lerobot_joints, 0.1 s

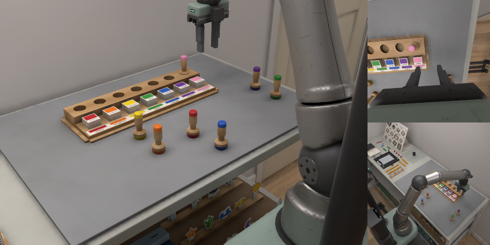R joints 16 23 -3 85 1 72 -19, 549 -167 991, 0 0 -100, 0 -100 0, 42. Torso joints 401. Camera -229 556 1371, 67 -54 -51, -64 -77 -1
{"j1.pos": 16.0, "j2.pos": 22.6, "j3.pos": -3.0, "j4.pos": 85.1, "j5.pos": 1.3, "j6.pos": 72.2, "j7.pos": -19.0, "grip.pos": 39, "t1.pos": 401.0}

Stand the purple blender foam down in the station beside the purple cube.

{"j1.pos": 19.7, "j2.pos": 18.8, "j3.pos": -4.1, "j4.pos": 90.5, "j5.pos": 1.5, "j6.pos": 70.7, "j7.pos": -24.0, "grip.pos": 39, "t1.pos": 400.9}
